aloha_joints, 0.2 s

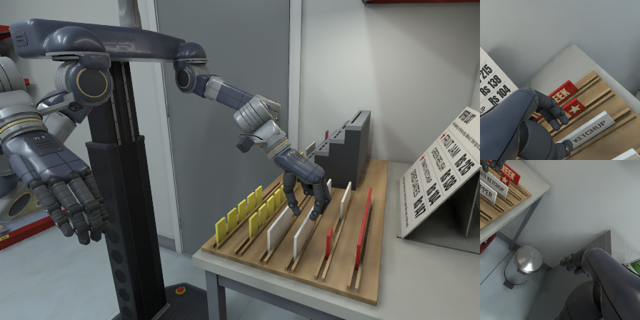R joints 105 45 -52 121 65 -101 -10, 320 -423 176, 0 0 -100, 100 0 0, 96, tips 15 -12 123, 21 106 124, 4 106 125, -13 107 122, -28 104 102. L joints -5 69 -76 66 26 -77 70, 589 -95 92, 8 0 -100, -100 1 -8, 21, tips 14 -29 125, 24 -65 125, 6 -64 125, -10 -40 66, -21 -39 60. Torso joints 616. Base. Camera 729 -638 378, -46 84 -29, 88 47 -3
[-0.086, 1.203, -1.323, 1.149, 0.461, -1.352, 1.221, 0.22, 0.014, -0.029, 0.125, 0.024, -0.065, 0.125, 0.006, -0.064, 0.125, -0.010, -0.040, 0.066, -0.021, -0.039, 0.060, 1.830, 0.784, -0.913, 2.119, 1.134, -1.769, -0.180, 1.00, 0.015, -0.012, 0.123, 0.021, 0.106, 0.124, 0.004, 0.106, 0.125, -0.013, 0.107, 0.122, -0.028, 0.104, 0.102, 0.616, 0.000, 0.000, 0.000]

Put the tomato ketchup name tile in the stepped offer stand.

[-0.083, 1.178, -1.331, 1.127, 0.443, -1.318, 1.220, 0.11, 0.015, -0.035, 0.125, 0.024, -0.060, 0.125, 0.007, -0.059, 0.125, -0.010, -0.040, 0.066, -0.021, -0.039, 0.060, 1.830, 0.784, -0.913, 2.119, 1.134, -1.769, -0.179, 1.00, 0.015, -0.012, 0.123, 0.021, 0.106, 0.124, 0.004, 0.106, 0.125, -0.013, 0.107, 0.122, -0.028, 0.104, 0.102, 0.616, 0.000, 0.000, 0.000]
